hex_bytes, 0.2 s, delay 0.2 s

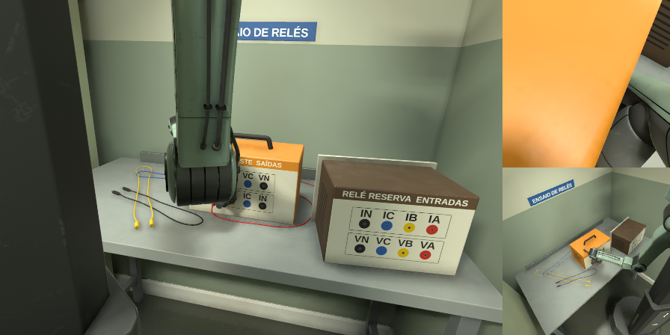R -96 378 785, -23 95 22, 96 26 -14, 0, tips 24 43 129, 25 66 131, 8 54 76, -14 52 67. Base. Camera 1271, 1 31 95, 100 -4 0

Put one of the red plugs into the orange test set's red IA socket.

843805810800800800FFF800800800800800800800800800800800800800800800
